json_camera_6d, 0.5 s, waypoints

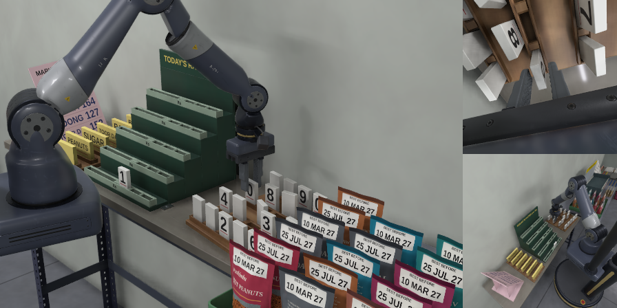R 48 72 1697, 2 93 37, -81 23 -53, 27. Base. Camera 762, -2 -93 -37
{"arm": {"position": [0.048, 0.072, 1.697], "rotation": [0.583, 0.292, -0.759, -0.812, 0.234, -0.534], "gripper": 0.027}, "base": [0.000, 0.000, 0.000]}

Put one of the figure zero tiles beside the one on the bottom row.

{"arm": {"position": [0.048, 0.072, 1.697], "rotation": [0.583, 0.288, -0.760, -0.812, 0.240, -0.531], "gripper": 0.000}, "base": [0.000, 0.000, 0.000]}
